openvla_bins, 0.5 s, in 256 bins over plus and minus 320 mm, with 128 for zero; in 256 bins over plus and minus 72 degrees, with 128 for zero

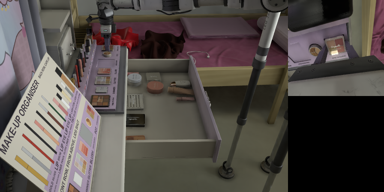R -180 -248 1460, -1 81 58, -3 -58 81, 55. Base. Camera 804, 2 -81 -58

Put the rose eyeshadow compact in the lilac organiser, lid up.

128 128 128 128 128 128 163 128 128 128
